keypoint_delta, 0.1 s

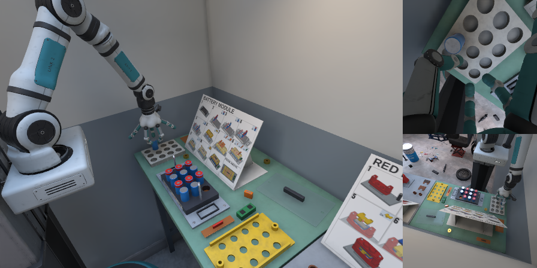R -289 544 960, -4 99 9, 30 10 -95, 45, tips 0 -31 147, 113 -36 129, 18 25 146, -18 25 146, -112 -36 131. Base. Camera 656, -5 49 87, 100 10 0

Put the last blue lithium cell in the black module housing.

R484509535494497507503500500t500500500i500500500m500500500r500500500l498499498
